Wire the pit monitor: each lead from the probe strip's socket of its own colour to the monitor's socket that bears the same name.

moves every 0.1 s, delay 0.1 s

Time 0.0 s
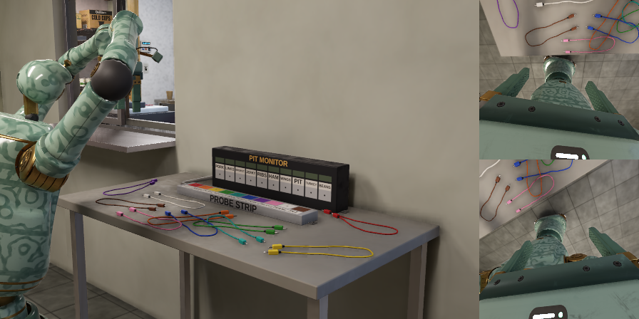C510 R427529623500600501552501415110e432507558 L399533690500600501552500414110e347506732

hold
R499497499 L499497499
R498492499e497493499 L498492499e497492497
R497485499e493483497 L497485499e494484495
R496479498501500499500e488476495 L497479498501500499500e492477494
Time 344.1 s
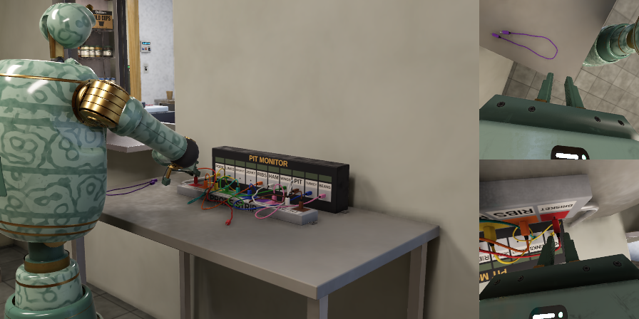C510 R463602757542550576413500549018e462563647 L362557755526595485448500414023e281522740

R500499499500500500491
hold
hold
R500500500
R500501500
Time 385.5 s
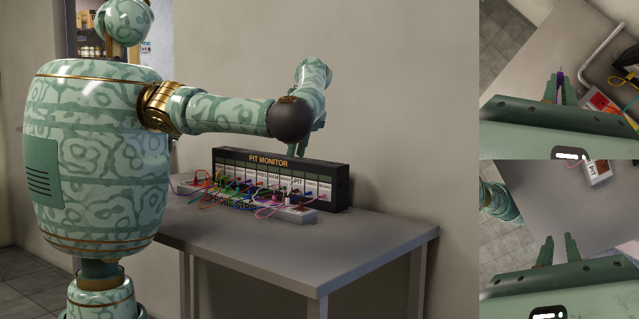C510 R540557600484595525583499555023e528526520 L434581774494586550594521474011e367537726

L507479486500518506500
L508482484500518506500
L511486483501518505500
L514490482501517506500
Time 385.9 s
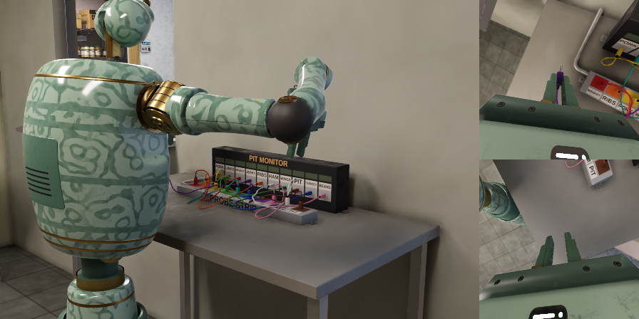C510 R540558600484595525583499555023e528526520 L437573767501586551581530450011e365534726

L517493481502517506500
L520495480502518506500
L520497480502518506500
L519497480502518506500
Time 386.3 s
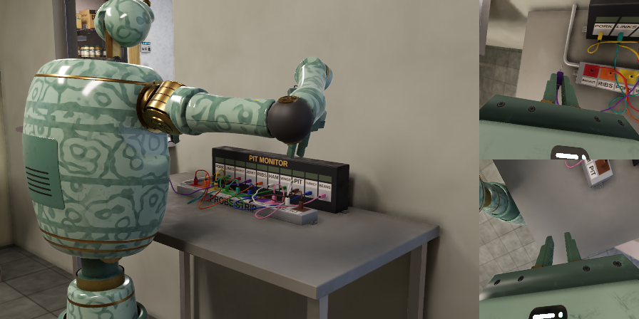C510 R540558600484595525583499555023e528526520 L444570759507584553562538432011e368534726

L519497480503517506500
L520497479503517506500
L520497479503517506500
L519497480504517506500
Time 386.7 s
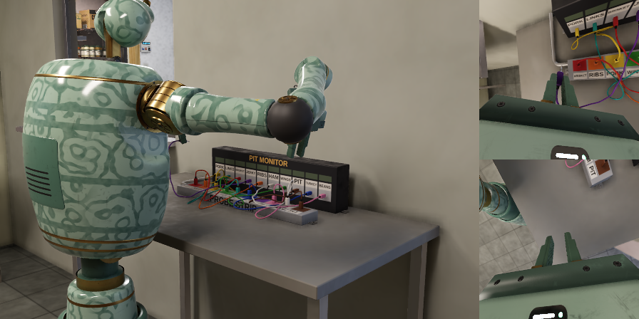C510 R540558600484595525583499555023e528526520 L454569749514583554536547419011e375534727

L519497480504517507500
L520497479504517507500
L520497479505517507500
L519497480505517506500
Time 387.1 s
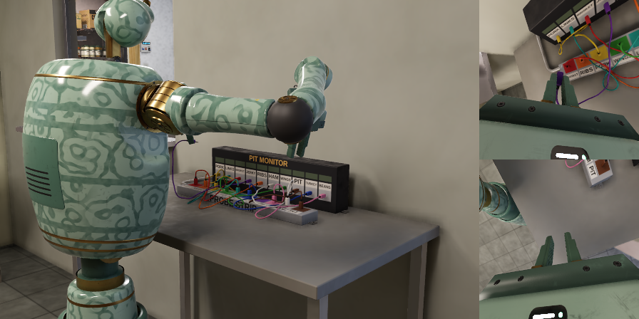C510 R540558600484595525583499555023e528526520 L461568741518581556513554417011e380535727

L519496480505517506500
L519496480506517507500
L519497480506517507500
L520497479506516507500
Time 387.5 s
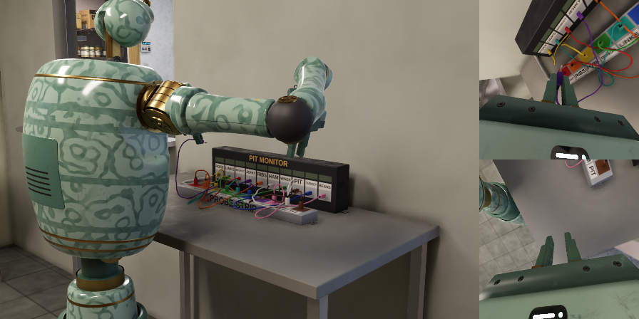C510 R540557600484595525583499555023e528526520 L469566733525578557486561422011e388535726

L519496479506516507500
L519496480507516507500
L519497480507516507500
L520498480507516507500
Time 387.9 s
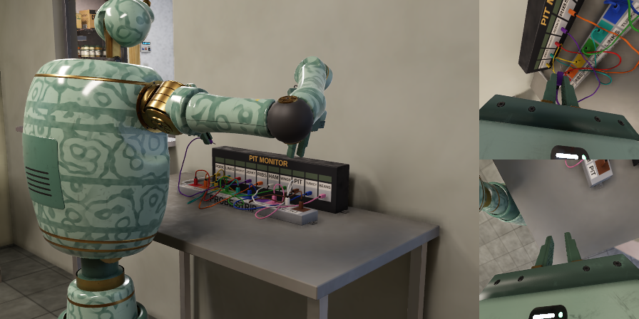C510 R540558600484595525583499555023e528526520 L478565724530575558462566435011e396535725

L520499480508516507500
L519500480508515507500
L519503481508515507500
L519506482508515507500
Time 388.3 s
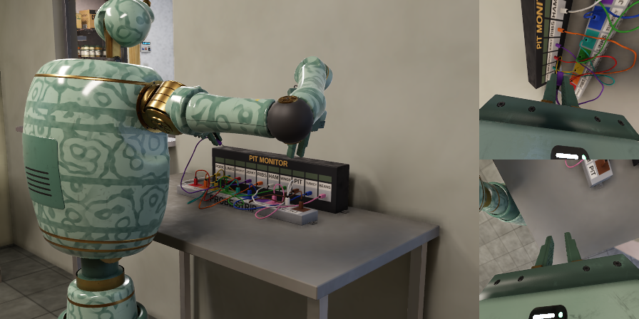C510 R540558600484595525583499555023e528526520 L487565714536572559440567457011e407535721

L519508482509515507500
L519509482509515507500
L519509482509515507500
L519509483509515508500
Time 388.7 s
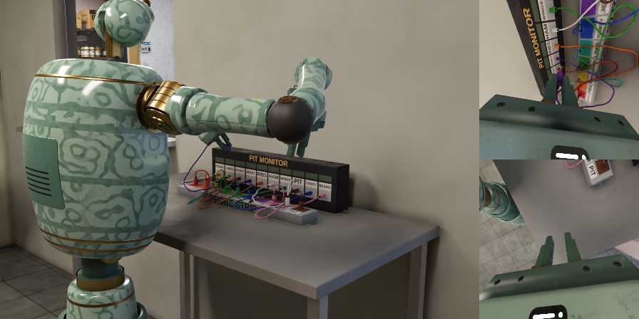C510 R540558600484595525583499555023e528526520 L495569708541568560427564477011e413537718

L519509483510514508500
L519509482510514507500
L519509482510514507500
L518509482510514507500
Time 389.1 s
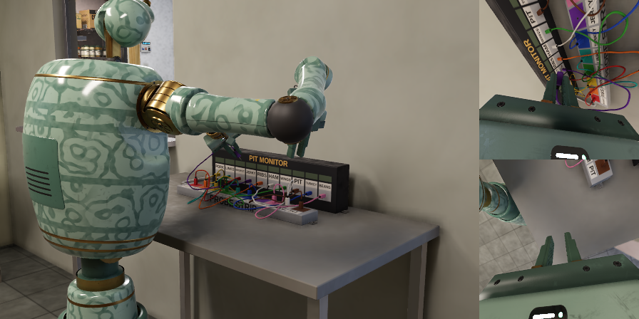C510 R540558600484595525583499555023e528526520 L503573700546564561417556503011e421539713

L518509482511514508500
L519509483511513508500
L518510486511513508500
L516513490511513507500
